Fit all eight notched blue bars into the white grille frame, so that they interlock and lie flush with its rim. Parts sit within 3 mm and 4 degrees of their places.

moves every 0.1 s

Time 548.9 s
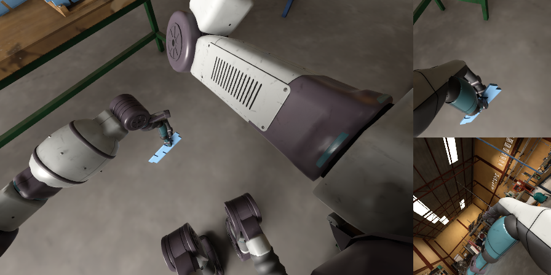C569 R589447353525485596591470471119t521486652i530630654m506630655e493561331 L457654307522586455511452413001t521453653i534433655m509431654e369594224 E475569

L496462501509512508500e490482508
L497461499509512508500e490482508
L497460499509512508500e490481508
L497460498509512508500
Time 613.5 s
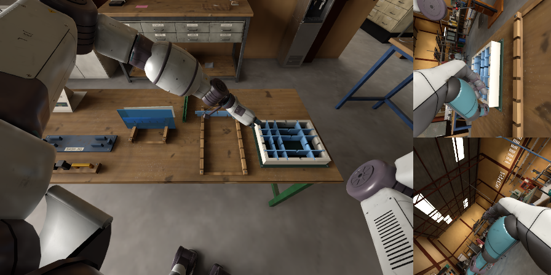C555 R659461267589485543537470412119t521486652i530630654m506630655e609593276 L551639374547574548427502568022t521463653i534421655m509421655e416531355 E524555

L471501526499520502500
L470502526499520502500
L470501526499520502500
L471500526499520502500
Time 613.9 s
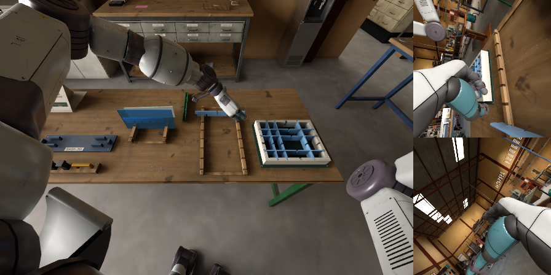C555 R659461267589485543537470412119t521486652i530630654m506630655e609593276 L538639385558576530452502588022t521463653i534421655m509421655e412534354 E524555

L472501525500520502500
L473502525500520502500
L474501525500520503500
L474503525500519503500
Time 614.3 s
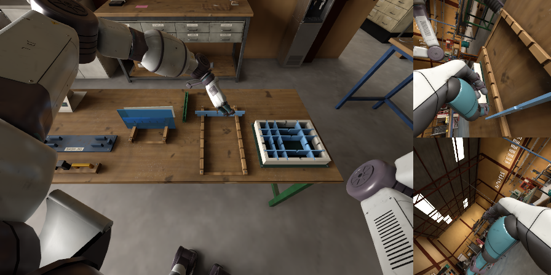C555 R659461267589485543537470412119t521486652i530630654m506630655e609593276 L527639394563577513478501598022t521463653i534421655m509421655e416537355 E524555

L476505523501518502500e525507505
L481509518501514502500
L488510512501510502500
L493510506
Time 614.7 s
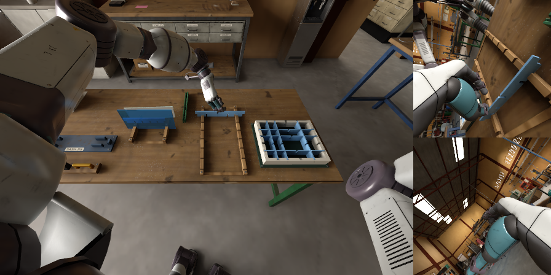C555 R659461268589485543537470412119t521486652i530630654m506630655e609594276 L519642401563578500499500600022t521463653i534421655m509421655e424541357 E524555

hold
L499500501500500500500
hold
L500501500
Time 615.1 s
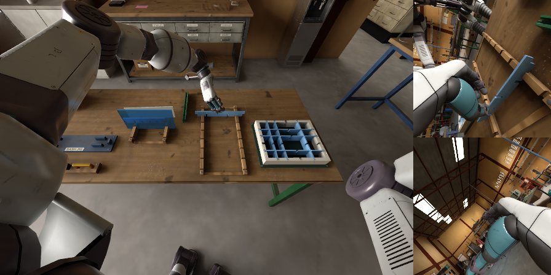C555 R659461268589485543537470412119t521486652i530630654m506630655e609593276 L518643402562578500500500600022t521463653i534421655m509421655e425542357 E524555

hold
hold
hold
L500501500
hold
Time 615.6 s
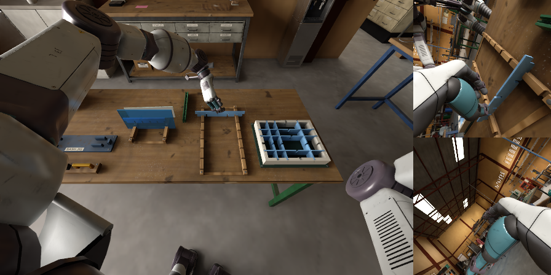C555 R659461268589485543537470412119t521486652i530630654m506630655e609593276 L518643402562578500500500600022t521463653i534421655m509421655e426542357 E524555

hold
hold
L500506500t500499500i500503500m500502500
L500512500i500501500m500501500
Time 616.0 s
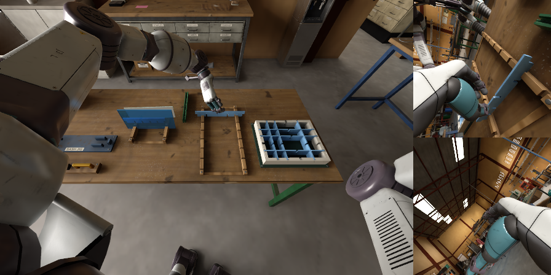C555 R659461268589485543537470412119t521486652i530630654m506630655e609593276 L518645402562578500500500600021t521463653i534422655m509422655e426542357 E524555

L500517500t501495499i500503499m500503499
L501516500t500499500i500502500m500502500
L500515500i500501500m500501500
L500514499t500495499i500503499m500503499
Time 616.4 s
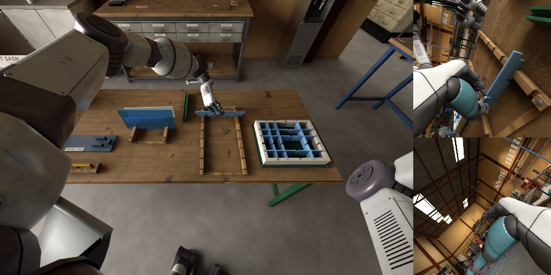C555 R659461268589485543537470412119t521486652i530630654m506630655e609593276 L518650402562578499500500600017t522461653i534424655m509424654e428547357 E524555

L500510500t500500501i500501500m500501500
L500507501t500499500i500501500
Lt500495498i500502499m500503499
Lt500501500i500499500m500499500
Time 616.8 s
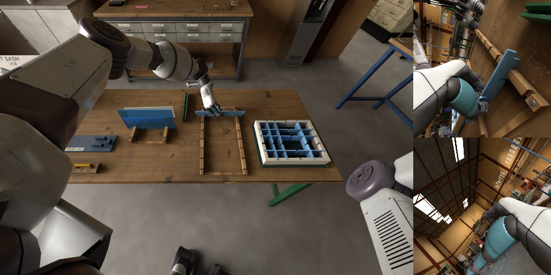C555 R659461268589485543537470412119t521486652i530630654m506630655e609593276 L518654402562578500500500600010t522457652i533427654m509426654e429549357 E524555

Lt500502501
Lm500498501
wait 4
L500499499
hold
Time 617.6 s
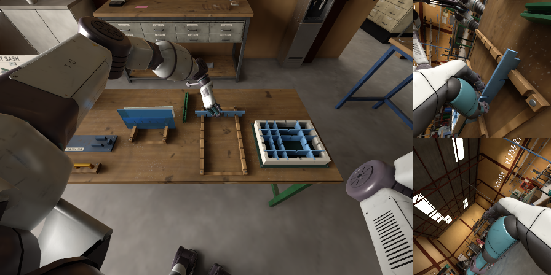C555 R659461268589485543537470412119t521486652i530630654m506630655e609593276 L518653402562578500500500600015t521460653i534425654m509424654e429549357 E524555

hold
hold
Lt500495500i500503500m500504500
Lt500494500i500504500m500505500
Lt500494500i500505500m500505500
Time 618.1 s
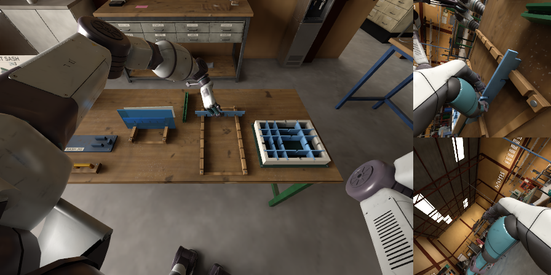C555 R659461268589485543537470412119t521486652i530630654m506630655e609593276 L518653402562578500500500600012t521458654i534426654m509426655e429549357 E524555

Lt500494500i500505500m500505500
Lt500495500i500505500m500505500
Lt500500499i500505500m500501500
Lt500495498i500501499m499502499
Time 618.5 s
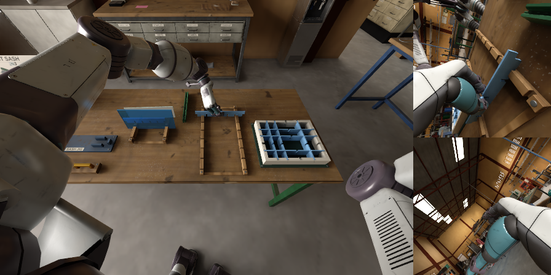C555 R659461268589485543537470412119t521486652i530630654m506630655e609593276 L518653402562578500500500600003t521455654i534431655m509431655e429549357 E524555

Lt501488496i499503498m499504497
Lt502481494i498505497m499507496
Lt502481494i498507497m499508496
L500495500t502483494
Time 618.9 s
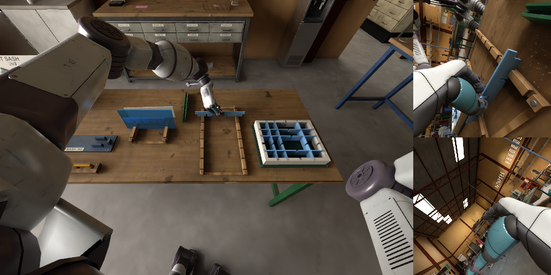C555 R659461268589485543537470412119t521486652i530630654m506630655e609593276 L518653402562578500500500600001t521452653i533431654m509431654e429549357 E524555

L500486500
L500474500500499500500e492480501
L501465499500498500500
L506466495500493500500
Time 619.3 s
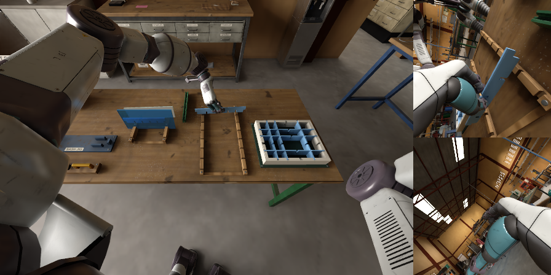C555 R659461268589485543537470412119t521486652i530630654m506630655e609593276 L518644402562578501499500600001t522452653i533431654m508431654e425542357 E524555

L512476491500487500500
L516487488500483500500
L517494487500481500500
L518498487500480500500
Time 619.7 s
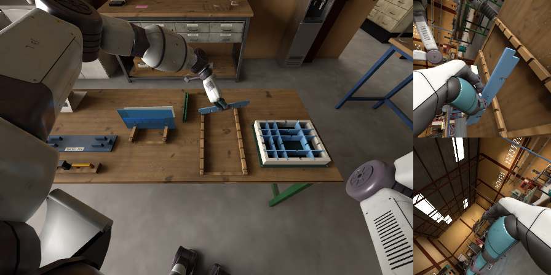C555 R659461268589485543537470412119t521486652i530630654m506630655e609593276 L525638398560579515477499597001t522452653i533431654m508431654e417535355 E524555

L517500487500480500500
L518499487500481499500e489490497
L518499486500480499500
L518500486500480500500
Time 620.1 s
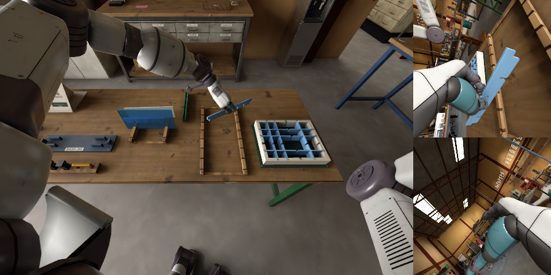C555 R659461268589485543537470412119t521486652i530630654m506630655e609593276 L532637393554579531451499587001t522452653i533431654m508431654e412531354 E524555

L518500486500480500500
L519500487500481499500t501484494i499509497
L519500487500481499500
L519500487500481500500
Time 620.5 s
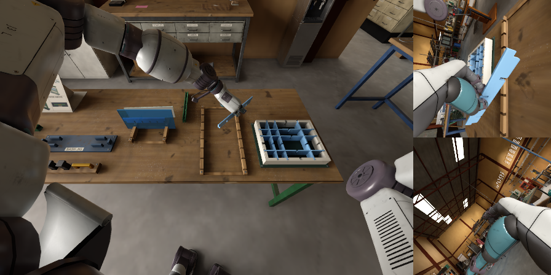C555 R659461267589485543537470412119t521486652i530630654m506630655e609593276 L538637389545579543431500573001t522452653i534431654m508431654e413527354 E524555

L519499487500480500500
L519500486500480500500
L519500487500481500500
L519500487501481500500
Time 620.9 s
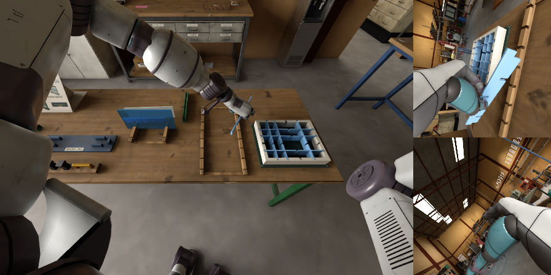C555 R659461268589485543537470412119t521486652i530630654m506630655e609593276 L546638384529579554412500548001t521452653i534431654m508431654e423519356 E524555

L519500487501481500500
L520500487500480500500e531495503
L520499488500480500500e529503503
L520500487501481500500e524513504
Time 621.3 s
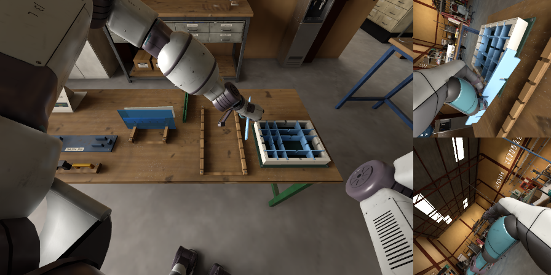C555 R659461268589485543537470412119t521486652i530630654m506630655e609594276 L553638379513579560402500521001t521452653i534431654m508431654e435517357 E524555

L520501486501481500500e524519504
L520501487500481500500e524523503
L521498488501480500500e525525502
L520501487500480500500e525531502
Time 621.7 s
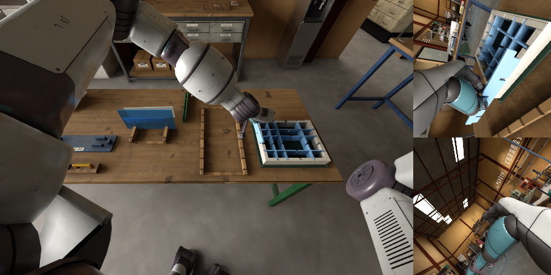C555 R659461268589485543537470412119t521486652i530630654m506630655e609593276 L560638375498579561400500497001t521452653i534431654m508431654e445525358 E524555

L521501486500481500500e528529501
L521500488501481500500e534521499
L521499488501481500500e541514496
L522500488501481500500e544512494
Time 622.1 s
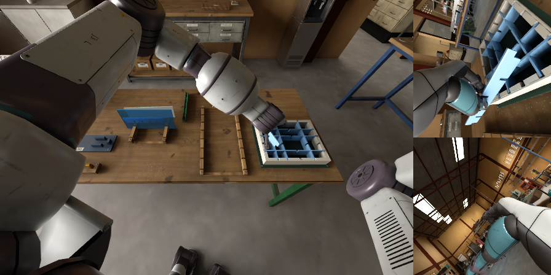C555 R659461268589485543537470412119t521486652i530630654m506630655e609593276 L568638369479579557406499467001t521452653i534431654m508431654e459534358 E524555

L522499488501481500500e545513492
L522500488501481500500e543514491
L521500489500480500500e542514490
L521500489500480500500e542514488
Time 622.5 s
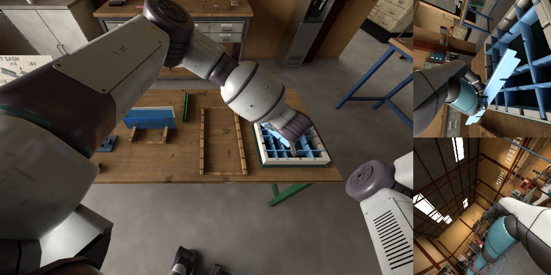C555 R659461268589485543537470412119t521486652i530630654m506630655e609593276 L576638364464579549419499442001t521452653i534431654m508431654e476540355 E524555

L521500489501481500500e541515486
L522498490501481500500e540514484
L522500489501481500500e539515483
L521500489501481500500e538515482
